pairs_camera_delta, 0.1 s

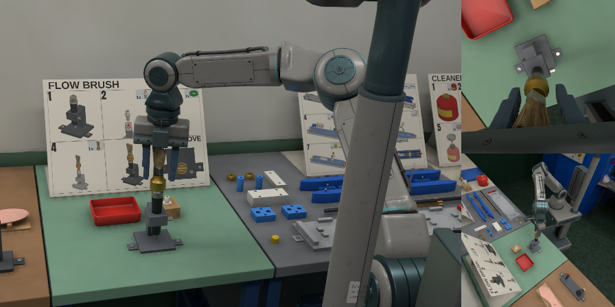R -151 43 1310, -10 92 38, 99 8 7, 44. Base. Camera 730, 8 -92 -38

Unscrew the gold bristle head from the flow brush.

position x=+0 y=+0 z=+0 rotation rx=-2.3 ry=+26.3 rz=+10.9 | base forward=+0 left=+0 turn_left=+0.0
